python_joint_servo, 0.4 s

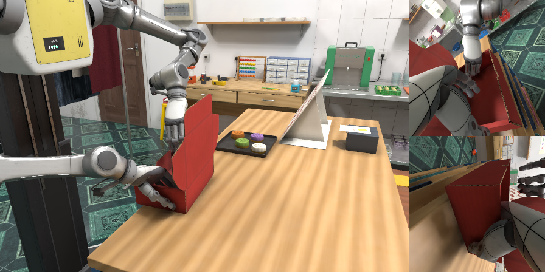R joints 16 40 -62 104 7 -23 -31, 546 -103 877, 73 3 -68, -7 100 -3, 3, tips 17 43 134, 23 63 134, 7 62 134, -11 61 131. L joints 48 55 -88 129 26 -48 29, 458 94 973, 10 11 -99, -35 93 7, 70, tips 12 -9 134, 25 -95 136, 6 -94 135, -12 -95 131. Torso joints 914. Base. Camera 943 -759 1366, -38 85 -35, 91 41 -1
right.servo_j([0.281, 0.702, -1.082, 1.819, 0.121, -0.404, -0.541])
right.gripper.move(0.003)
right.move_thumb(0.017, 0.043, 0.134)
right.move_index(0.023, 0.063, 0.134)
right.move_middle(0.007, 0.062, 0.134)
right.move_ring(-0.011, 0.061, 0.131)
left.servo_j([0.840, 0.958, -1.532, 2.253, 0.459, -0.830, 0.509])
left.gripper.move(0.070)
left.move_thumb(0.012, -0.009, 0.134)
left.move_index(0.025, -0.095, 0.136)
left.move_middle(0.006, -0.094, 0.135)
left.move_ring(-0.012, -0.095, 0.131)
torso.move(0.914)
base.move(0.000, 0.000, 0.000)

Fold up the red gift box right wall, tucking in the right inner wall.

right.servo_j([0.360, 0.618, -1.078, 1.713, 0.146, -0.429, -0.531])
right.gripper.move(0.000)
right.move_thumb(0.021, 0.076, 0.117)
right.move_index(0.022, 0.047, 0.127)
right.move_middle(0.006, 0.055, 0.130)
right.move_ring(-0.011, 0.056, 0.129)
left.servo_j([0.582, 1.154, -1.450, 2.457, 0.134, -0.934, 0.730])
left.gripper.move(0.071)
left.move_thumb(0.012, -0.008, 0.134)
